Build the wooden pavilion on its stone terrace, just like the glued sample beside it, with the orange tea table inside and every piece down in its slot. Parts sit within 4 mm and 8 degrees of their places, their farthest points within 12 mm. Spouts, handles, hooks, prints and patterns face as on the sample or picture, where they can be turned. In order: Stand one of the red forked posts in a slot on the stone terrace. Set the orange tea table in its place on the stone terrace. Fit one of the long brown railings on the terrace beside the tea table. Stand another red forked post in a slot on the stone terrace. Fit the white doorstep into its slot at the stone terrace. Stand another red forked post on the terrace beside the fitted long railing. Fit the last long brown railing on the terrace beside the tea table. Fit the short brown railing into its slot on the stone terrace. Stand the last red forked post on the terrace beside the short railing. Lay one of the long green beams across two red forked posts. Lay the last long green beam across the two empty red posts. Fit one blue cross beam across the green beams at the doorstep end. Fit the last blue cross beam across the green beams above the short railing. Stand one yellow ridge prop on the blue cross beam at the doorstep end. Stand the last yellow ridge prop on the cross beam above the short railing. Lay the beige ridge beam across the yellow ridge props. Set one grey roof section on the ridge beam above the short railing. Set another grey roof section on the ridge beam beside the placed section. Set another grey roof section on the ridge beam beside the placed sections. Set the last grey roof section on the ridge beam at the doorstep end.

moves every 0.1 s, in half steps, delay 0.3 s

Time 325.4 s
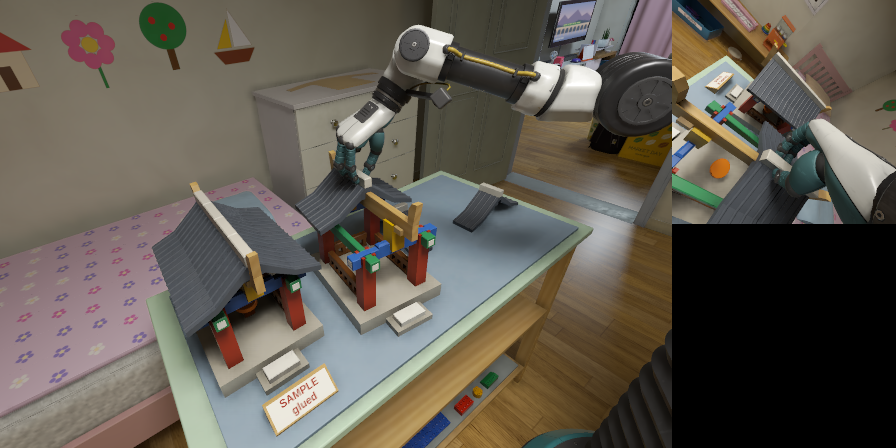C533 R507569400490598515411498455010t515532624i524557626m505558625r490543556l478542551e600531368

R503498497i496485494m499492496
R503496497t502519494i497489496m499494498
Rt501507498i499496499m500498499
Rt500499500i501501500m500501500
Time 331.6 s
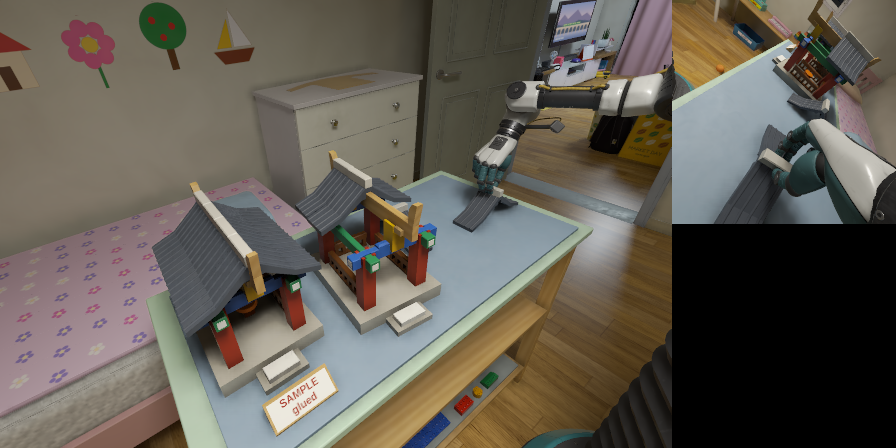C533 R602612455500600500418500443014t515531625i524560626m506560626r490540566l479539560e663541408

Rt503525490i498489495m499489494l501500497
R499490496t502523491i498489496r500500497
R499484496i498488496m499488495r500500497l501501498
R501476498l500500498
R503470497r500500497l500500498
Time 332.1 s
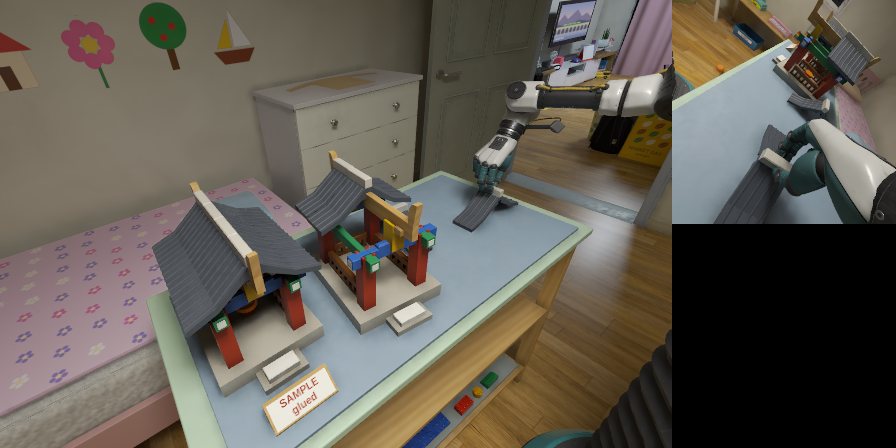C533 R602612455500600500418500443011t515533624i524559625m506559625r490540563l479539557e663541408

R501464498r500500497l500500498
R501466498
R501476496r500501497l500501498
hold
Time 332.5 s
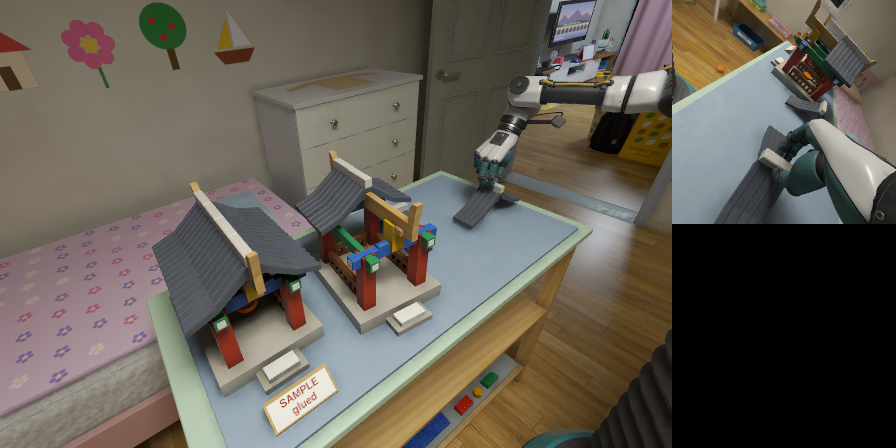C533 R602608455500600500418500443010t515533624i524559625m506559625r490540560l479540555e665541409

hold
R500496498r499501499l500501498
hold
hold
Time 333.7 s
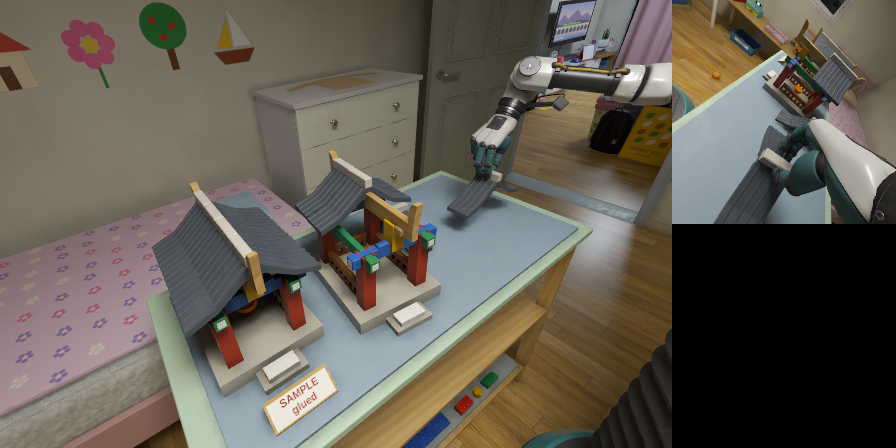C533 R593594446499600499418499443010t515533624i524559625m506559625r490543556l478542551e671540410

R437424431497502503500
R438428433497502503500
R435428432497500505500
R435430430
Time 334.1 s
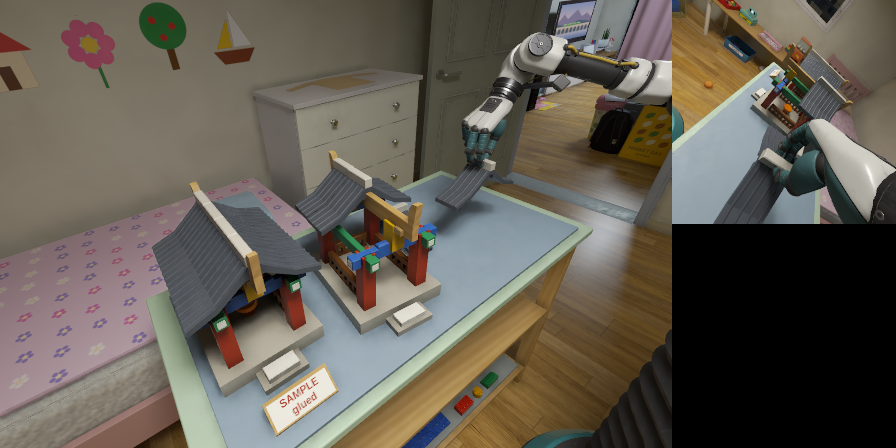C533 R580579432496600498417496444010t515533624i524559625m506559625r490543556l478542551e669541408

R433432430499502502500
R429434431499502502500
R427440430499502502500
R422444429499502502500
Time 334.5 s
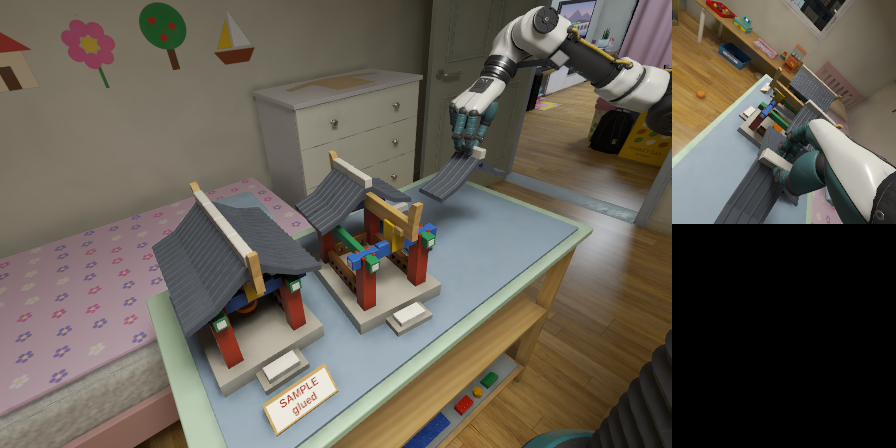C533 R567566419494600496417493445010t515533624i524559625m506559625r490543556l478542551e657546404

R418456428498502500500
R414466429500502500500
R411484432501502498500
R409500434503504495500
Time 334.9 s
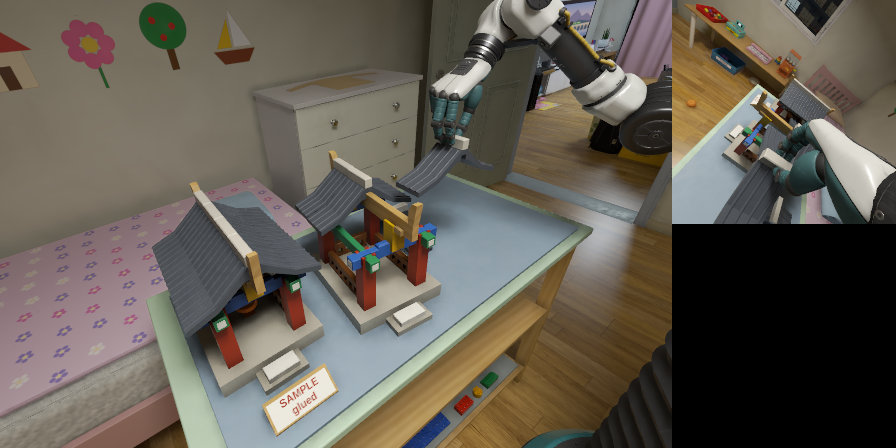C533 R551555405492600495416491446010t515533624i524559625m506559625r490543556l478542551e637549392

R409516441503504495500
R413528448505504495500
R427538463
R442538475503502497500
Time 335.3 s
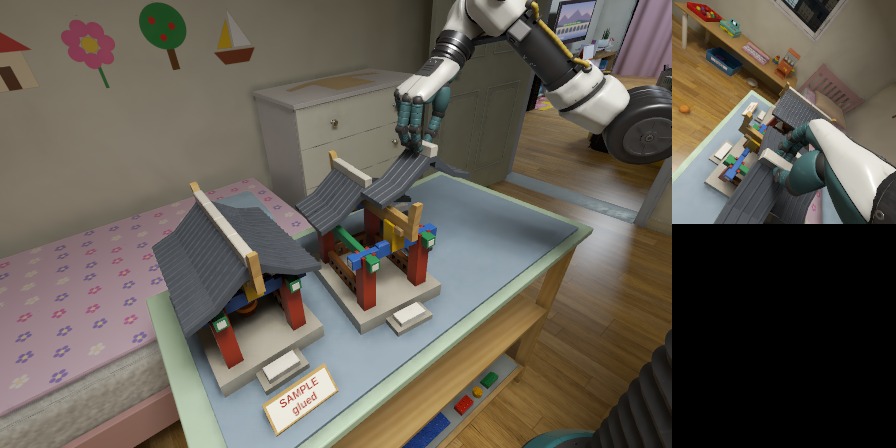C533 R533553392495600495415494448010t515533624i524559625m506559625r490543556l478542551e615545375

R458534488504502499500t501522491
R472524495504502499500
R487514497
R498502499
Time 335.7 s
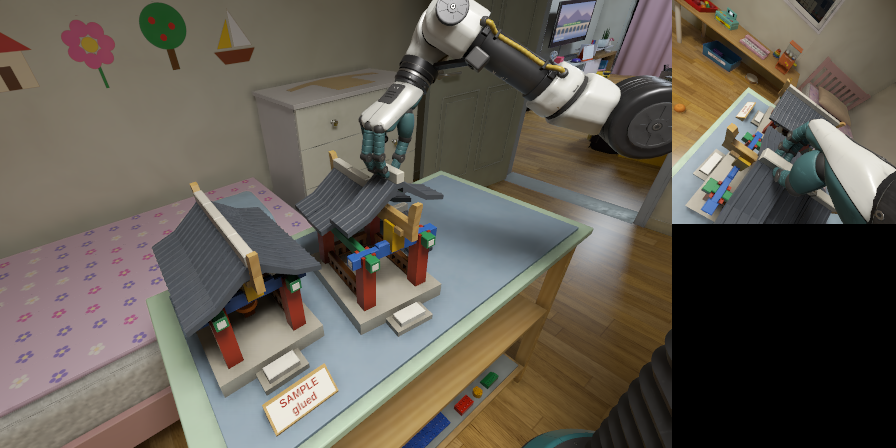C533 R518561385499600497414498449010t515533624i524559625m506559625r490543556l478542551e605538365

hold
hold
R502498500499502502500
R501500504499504504500
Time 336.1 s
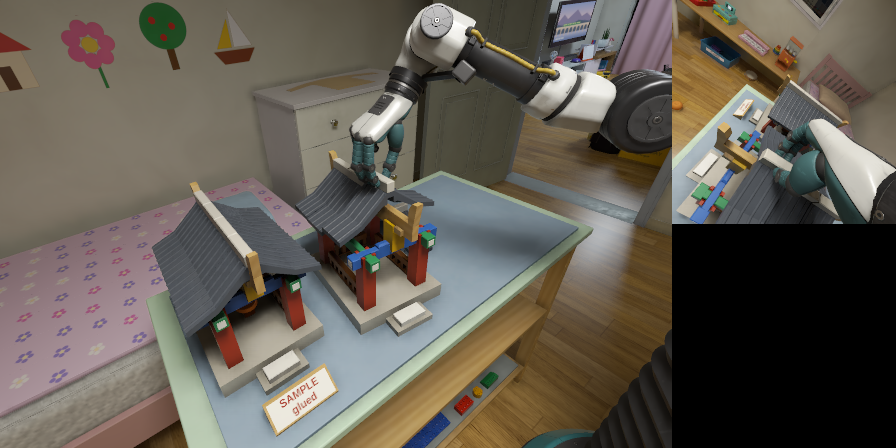C533 R515564385499600499414499450010t514533624i524559625m506559625r490543556l478542551e603536364

R501502506499506504500
R499502504
R500504500
R500506498
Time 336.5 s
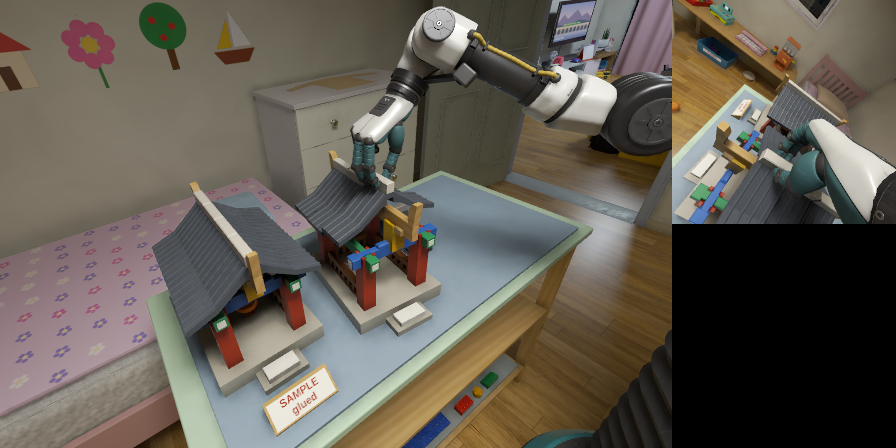C533 R515565386497600498413497451010t514533624i524559625m506559625r490543556l478542551e603537364

R501508498
R501508498
R501508498
R501508498
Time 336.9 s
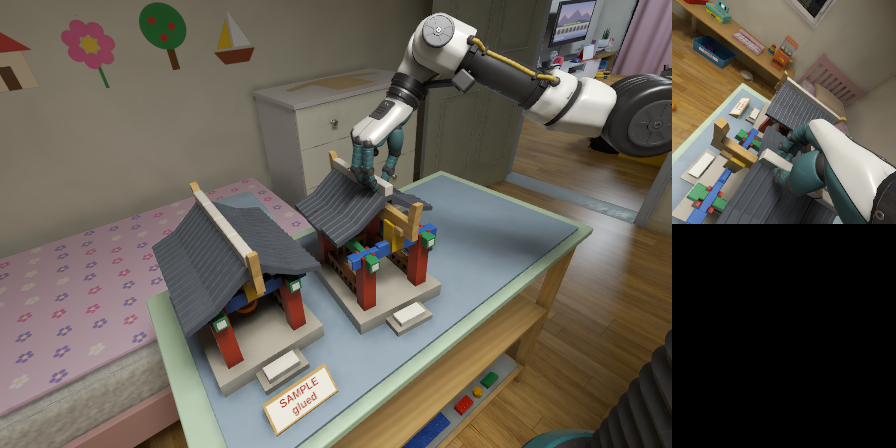C533 R515567386497600498412496452010t514533624i524559625m506559625r490543556l478542551e604537365

R501508498
R501504498
hold
hold
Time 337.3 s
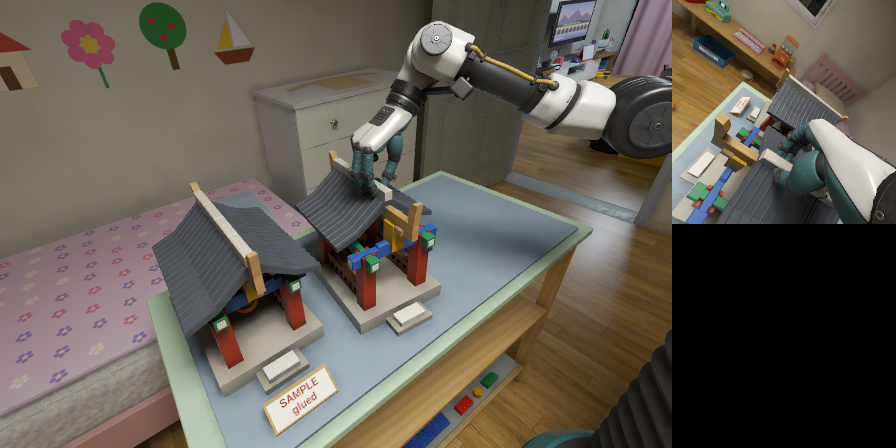C533 R515569386497600498412496452010t514533624i524559625m506559625r490543556l478542551e604538365

R501500498
R501498498t501517495i498491497m500491496
Rt500506499i499497499m500497499
Rt500499500i500501500m500501500
R503498497t500497500i500503500m500503500
Rt500495500i500505500m500505500
Rt500493500i500508500m500509500r500498504l500499504
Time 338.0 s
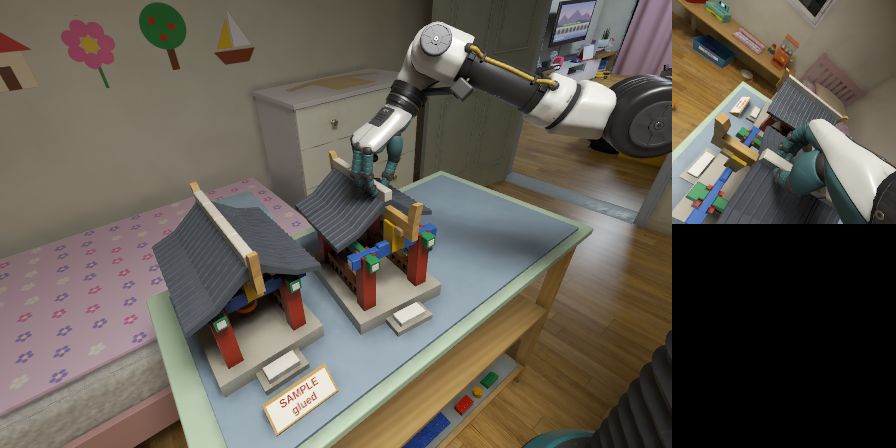C533 R515569387496600498412496452011t514533624i523559625m506559625r490543556l478542551e604538365

R501496498t501496500m500507500r500499503l500499503
Rm500504500r500498507l501498506
R501492498i500501500r500499504l500499503
R501478498m500499500r500500504
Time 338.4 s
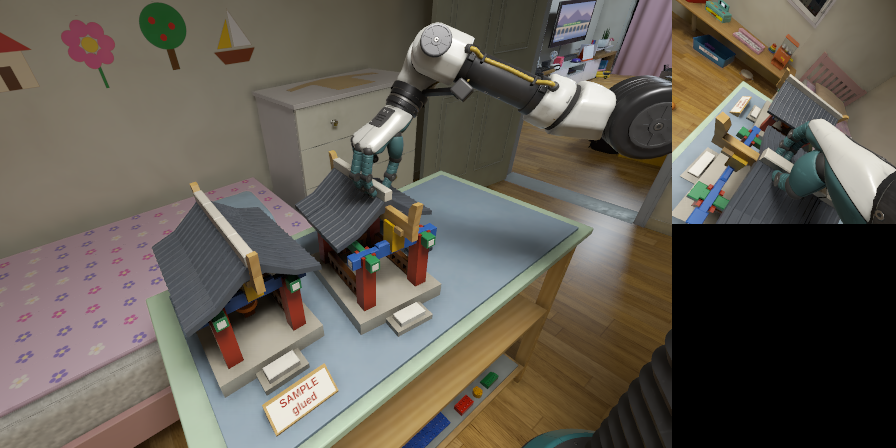C533 R515569387497600498412496452022t514528624i523564625m506564626r490543556l478541551e604538365

R502462500500502500500t500498500i500501500m500501500r500500502l500500502
R508460508498506500500r500500502
R517470516498514499500r500500502
R524480529498522499500r500500502l501500502
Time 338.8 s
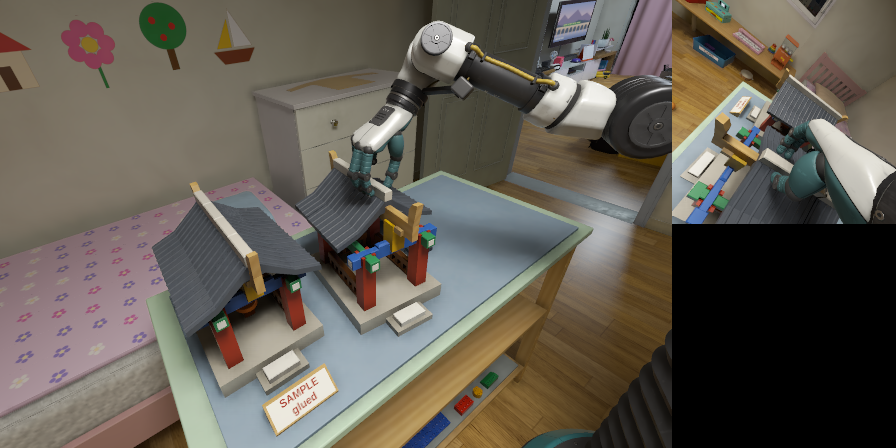C533 R515568387497600498412496452027t515526624i523568625m506568626r490541563l478540556e604538365

R528486538498528499500r500499501
R533496547496534499500r500499501
R533506549496538499500
R531516550495540497500
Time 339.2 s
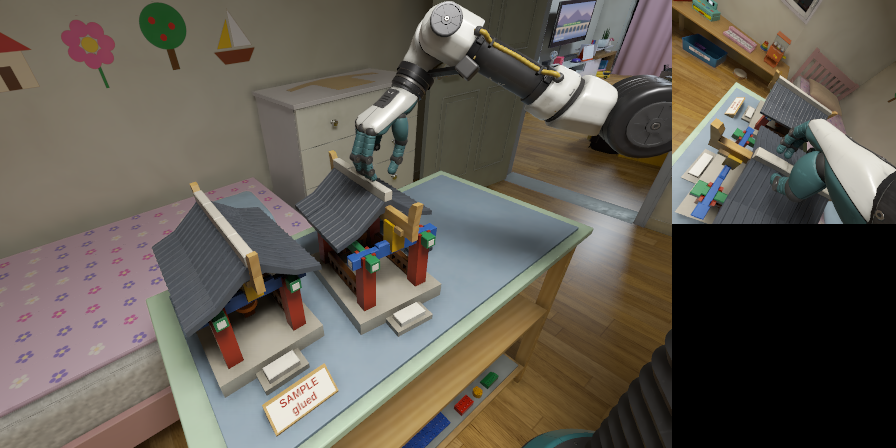C533 R517562390497600497408496460030t515524624i523569625m506569626r490541565l478539558e606539366

R529524548495540497500
R526530547496540499500
R524532547498540499500
R524530547496540499500
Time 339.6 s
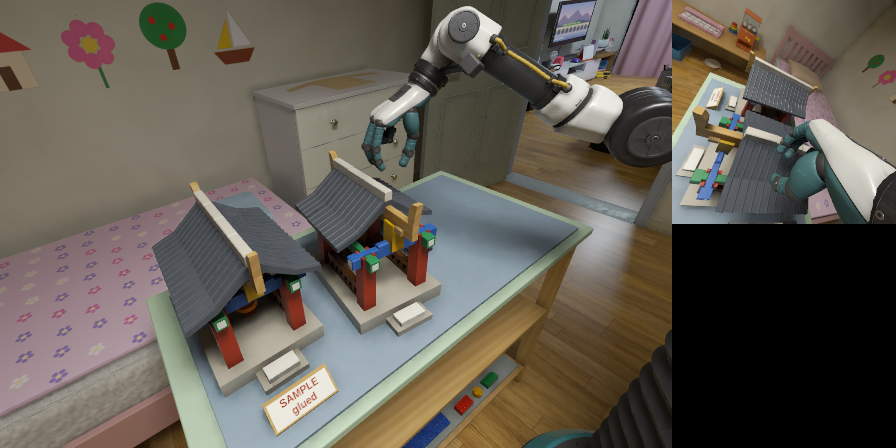C533 R524564401497600494401496485030t515524624i523569625m506569626r490540566l479539559e612544370

R526530547496540499500
R526530547496540501500
R526532547496538501500
R526532547496538501500
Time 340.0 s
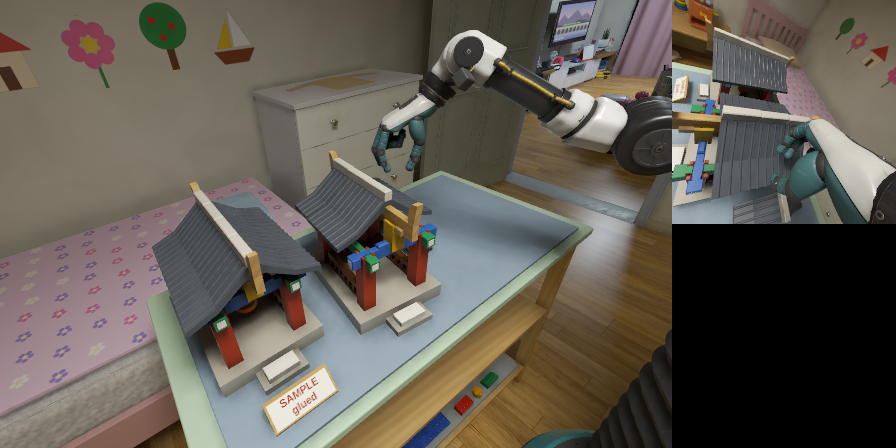C533 R529570411496600492401497514030t515524624i523569625m506569626r490540566l479539559e618549373

R524532546496540501500
R519536543496540501500
R512540540496540501500
R505544538496540501500
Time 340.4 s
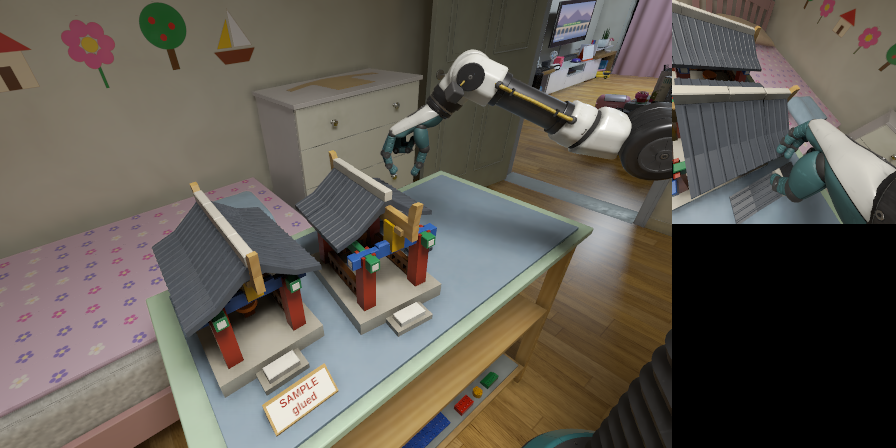C533 R534577421493599490409498540030t515524624i523569625m506569626r490540566l479539559e624552375

R500546533497540503500
R495548528499538502500
R492548527499538502500
R491544521499534502500
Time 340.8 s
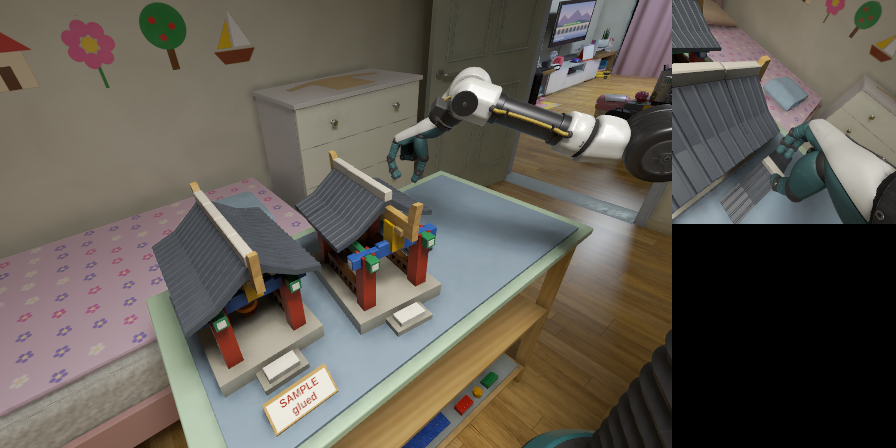C533 R536586430489599489424499565030t515524624i523569625m506569626r490540566l479539559e626553375

R494542516499528502500
R495536512499520502500
R498530507498512500500
R499516502500506500500
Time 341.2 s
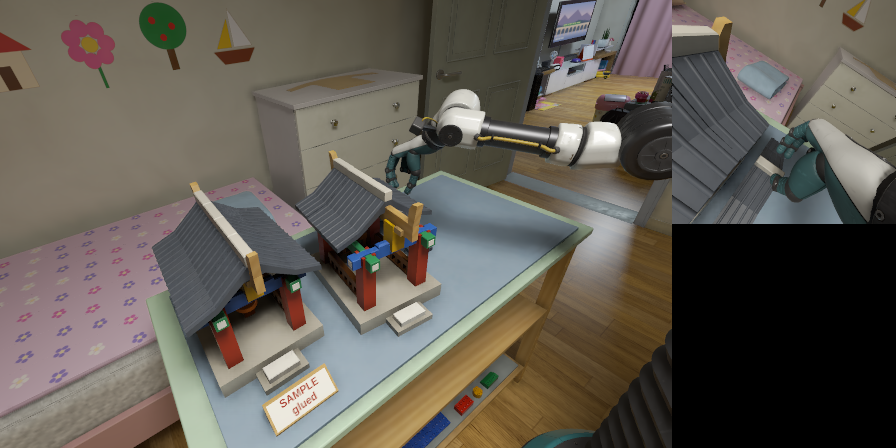C533 R535597436485598490443500582030t515524624i523569625m506569626r490540566l479539559e622551374

hold
hold
hold
R501508496
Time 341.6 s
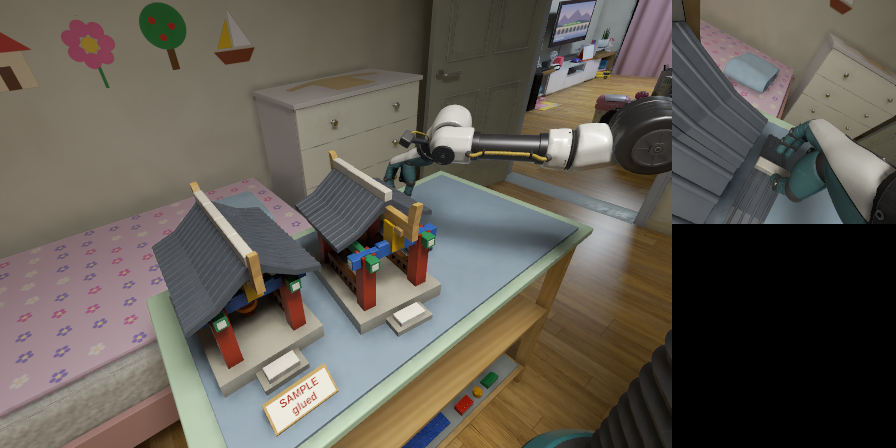C533 R534603438483598490452500588030t515524624i523569625m506569626r490540566l479539559e619549374

R499520496
R500530498
R500528498
R501522498
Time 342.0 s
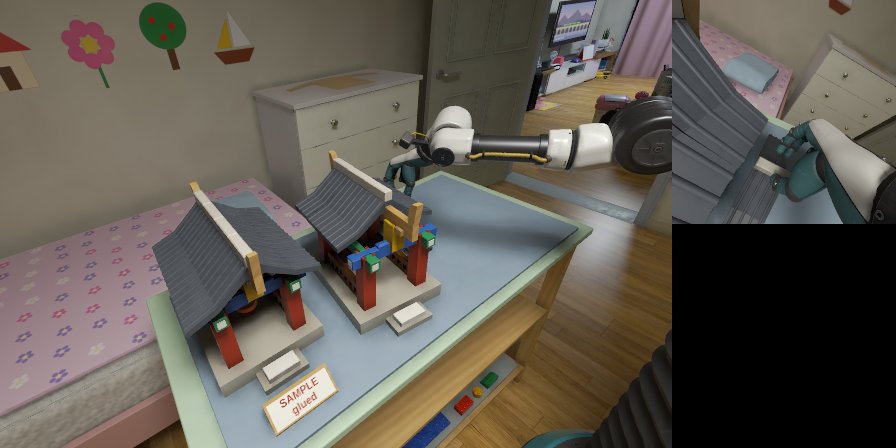C533 R534604438483598491452500588030t515524624i523569625m506569626r490540566l479539559e619549374

R501514498
R501506498
hold
hold
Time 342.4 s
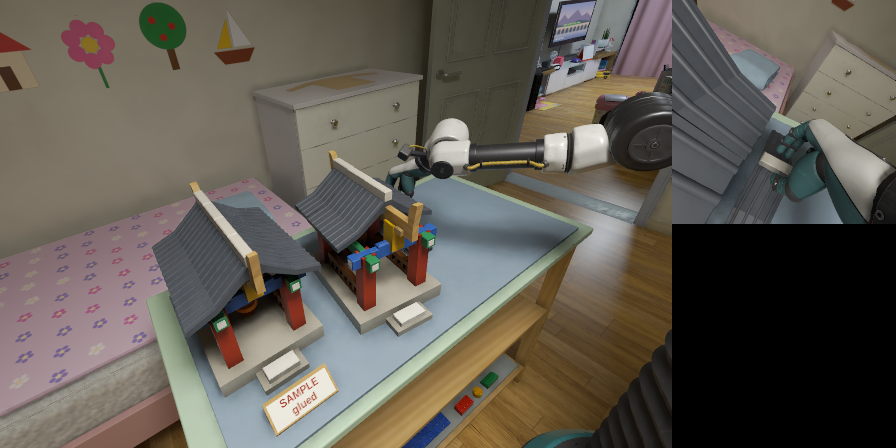C533 R533610438483598491452500588030t515524624i523569625m506569626r490540566l479539559e617547374

R501494498t500504500i500495500m500494500
hold
Rt500504500i500495500m500494500
Rt500504500i500495500m500494499
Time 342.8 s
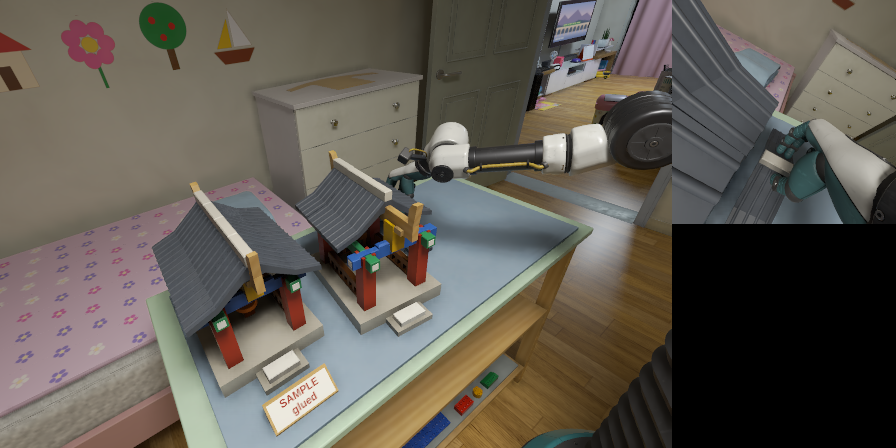C533 R533612438483598491452500588030t515524624i523569625m506569626r490540566l479539559e617547374

Ri500495500m500494499
Rt500503500i500495500m500495500
Rt500504500i500495500m500498500
Rt500499500i500494500m500501500
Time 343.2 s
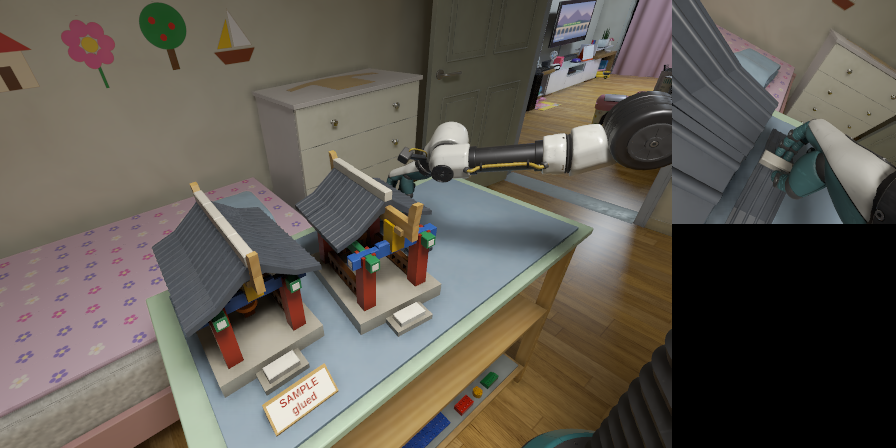C533 R533612438483598491452500588018t515529624i523562626m506561625r490540566l479539559e617547374

Rt500501500i500499500m500499500
Rt501510497i499495498m500494498r500500499l500500499
Rt502520494i498492496m500490496r500500497l500500497
Rt503525491i498489495m500489494
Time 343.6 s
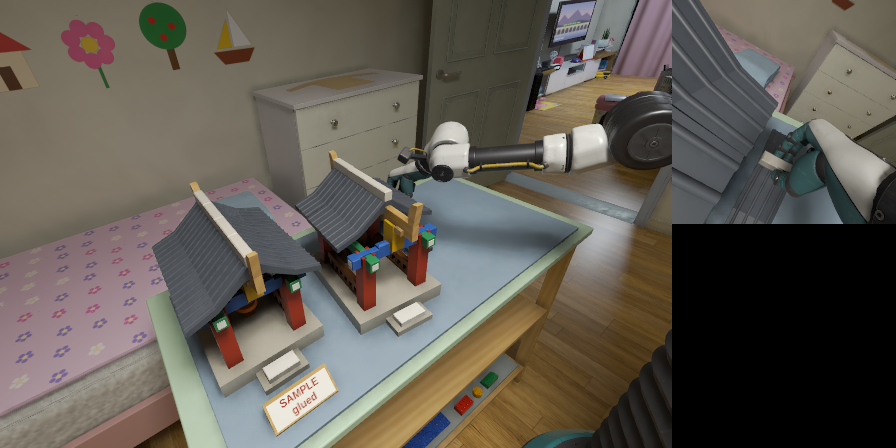C533 R533612438483598491452500588014t515529625i524558626m506560625r490540566l479539559e617547374

Rr500500497
R501490498t502524491i498489496m499489495r500500497l501501498
R501484498l501501498
R501476498r500500497l501501498
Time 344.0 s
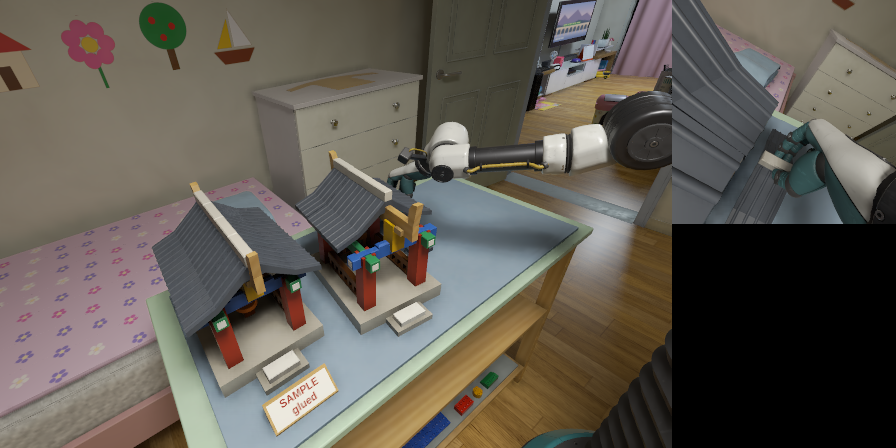C533 R533612438483598491452500588011t515532624i523557625m507557625r490540563l479540557e617547374

R501470498i498488495r500500497l500500498
R501464498
R501464498m499488494r500501497l500500498
R501476498
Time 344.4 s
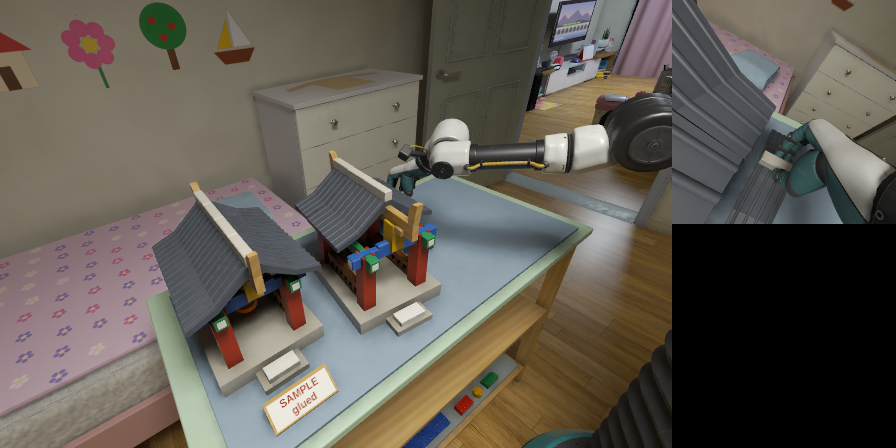C533 R533609438483598491452500588011t515532624i523558625m507558625r490540560l479541554e618548374

R501488498
Rt503523491r499501499l500501499
hold
hold
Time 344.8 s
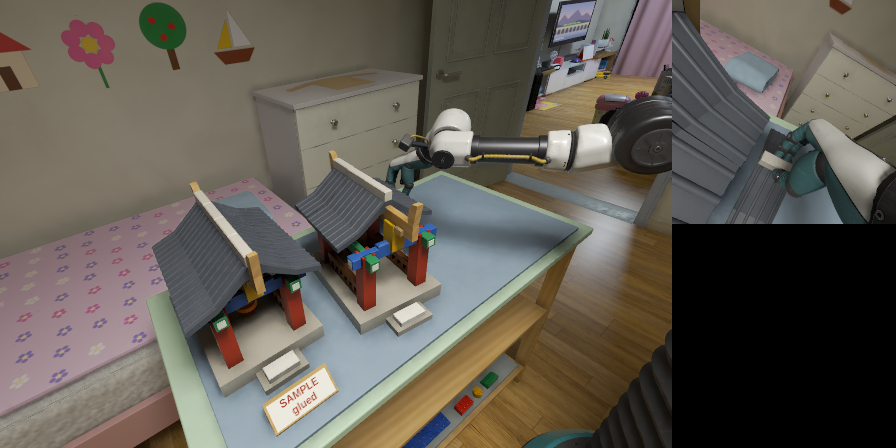C533 R533605438483598491452500588010t515532624i524557625m507558625r490541557l479541552e619549374

Rr500502499
hold
R500494498
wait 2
R501494498
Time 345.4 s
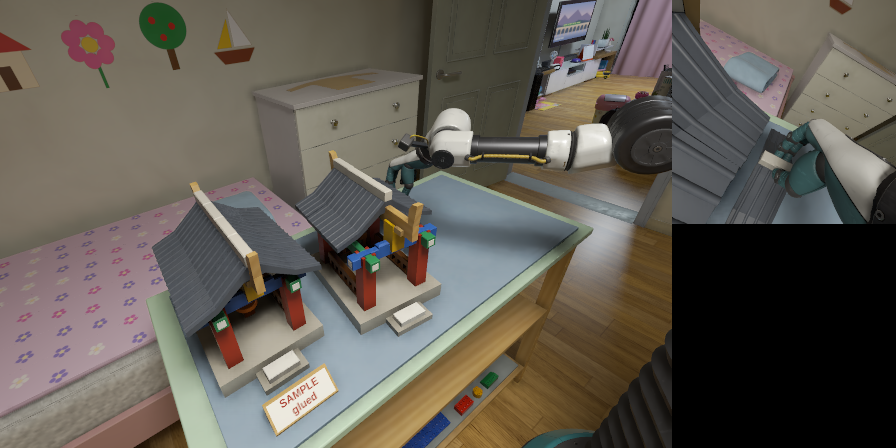C533 R533605438483598491452500588010t515532624i524557625m507558625r490543556l478542551e619549374

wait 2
R505472497502496501500
R507446496502490501500
R514416497502484501500
R516400496504480501500
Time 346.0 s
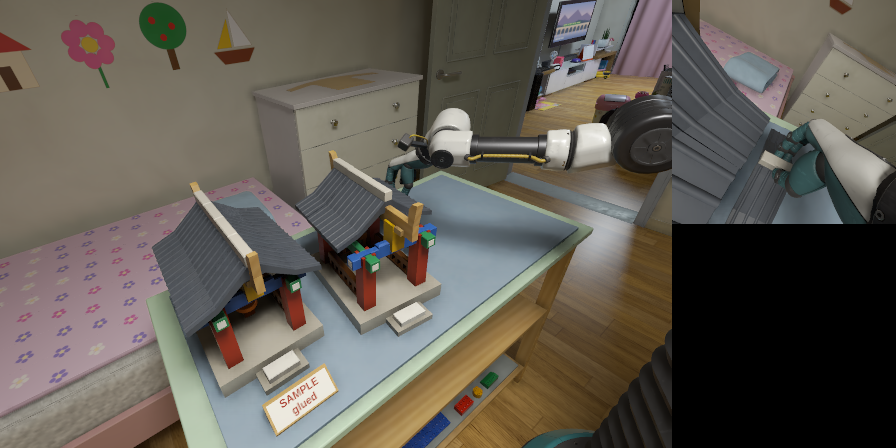C533 R533605438483598491452500588010t515532624i524557625m507558625r490543556l478542551e619548374

R516388492505476503500
R513386484503474503500
R511382477503472503500
R505386464503468503500
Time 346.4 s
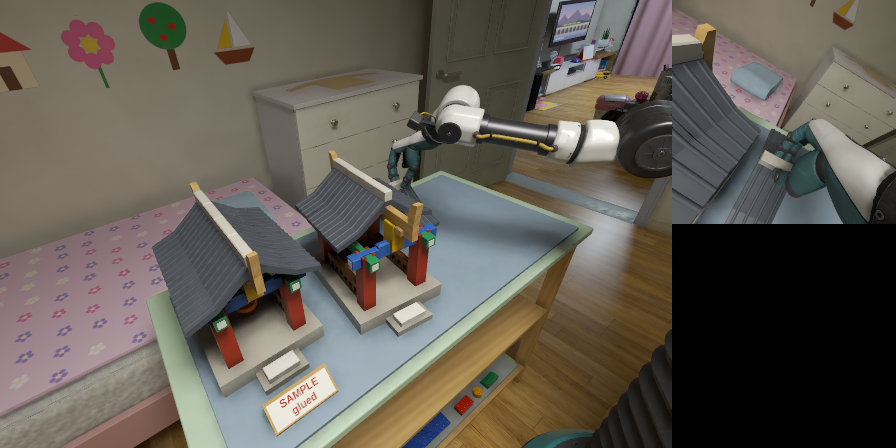C533 R535591438483598492444497582010t515532624i524557625m507558625r490543556l478542551e623551375

R500392451503464503500
R496400441500462502500
R491408432500460502500
R488420429500460502500
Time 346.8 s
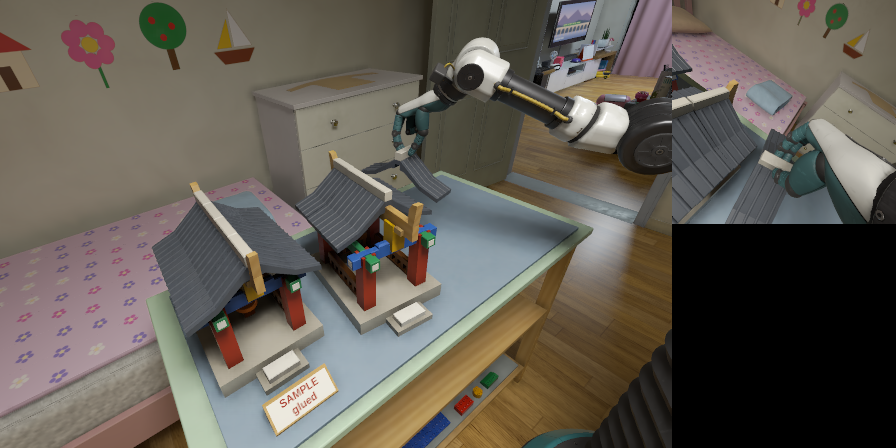C533 R537568434482598491429494570010t515532624i524557625m507558625r490543556l478542551e626551379

R485432425499460502500
R486444427498460500500
R483460426498460500500
R481476426500460498500
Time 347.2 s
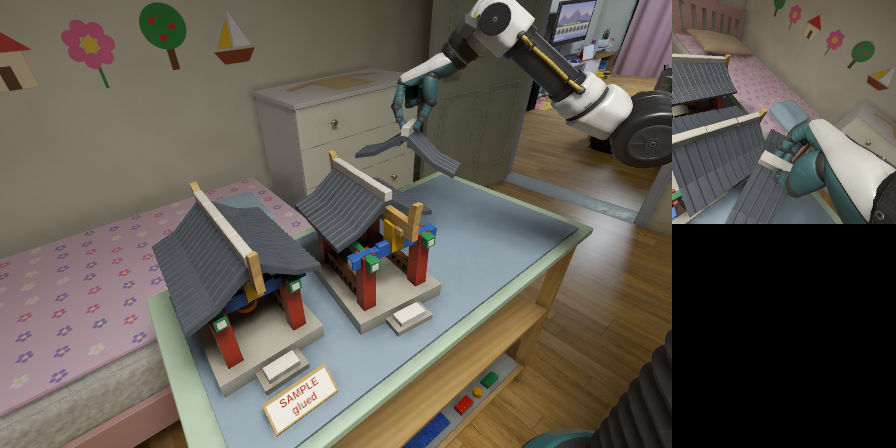C533 R536551421484598488413492548010t515532624i524557625m507558625r490543556l478542551e622548379

R478490427500460498500
R478502427499462496500
R478508427501462496500
R480512429501460496500t504523492i498489496m498487494
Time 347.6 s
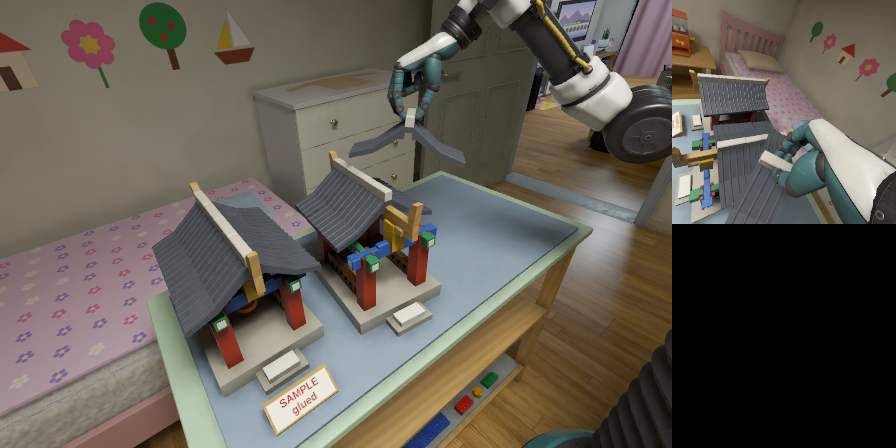C533 R532543406488598483403492522010t515532624i524557625m507558625r490543556l478542551e616545376

R481512433501460498500
R483514434501462498500
R484516436501462498500
R484516438501464498500
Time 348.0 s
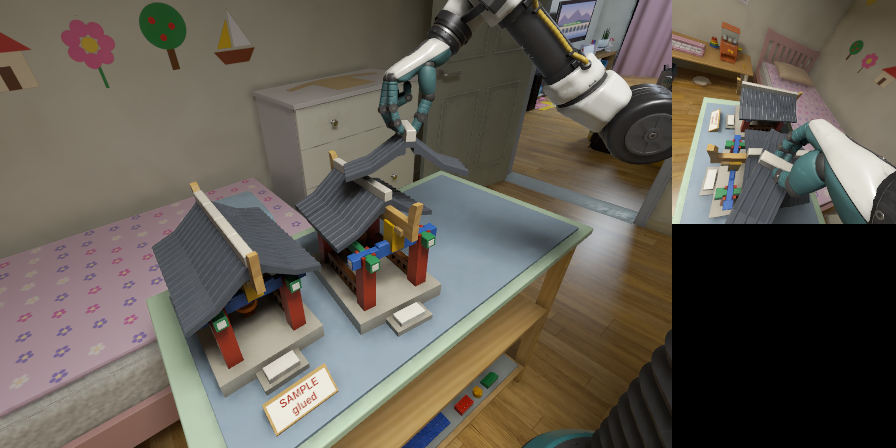C533 R528545392496598481400495494010t515532624i524557625m507558625r490543556l478542551e610542370

R486518446501468498500
R490520453501474498500
R494520467500480500500
R496518476500488500500t502524491m500489495
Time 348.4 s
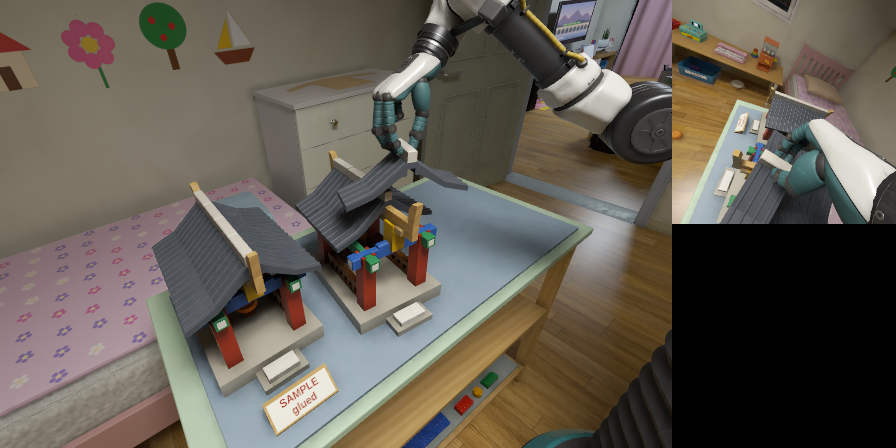C533 R524549380503598482405497468010t517532624i524558625m506557625r490543556l478542551e605540364

R499512488500494500500
hold
hold
hold
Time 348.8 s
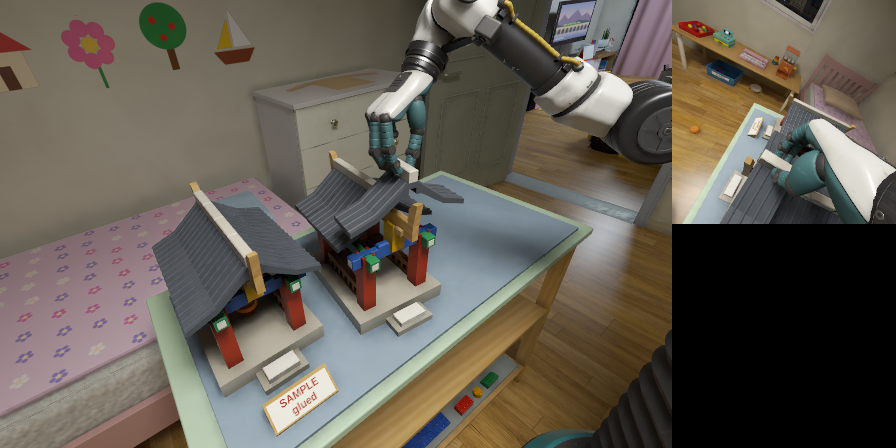C533 R522554373506598483411498454010t517532624i524558625m506557625r490543556l478542551e604539361

R501496496502498500500
R501502496502496500500
R501506496502494501500
R501508496500492502500
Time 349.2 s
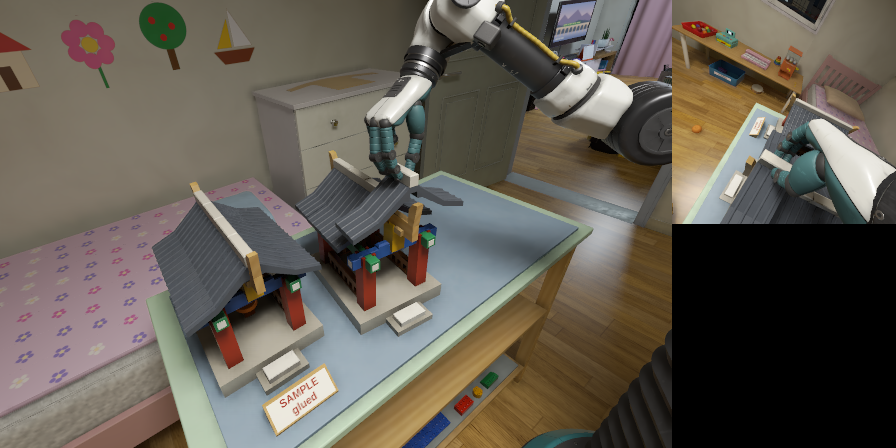C533 R522555372507598483412498453010t517532624i524558625m507557626r490543556l478542551e604539360

R503508495500492500500
R501508498
R501506498
R501506498t501524491m498488494
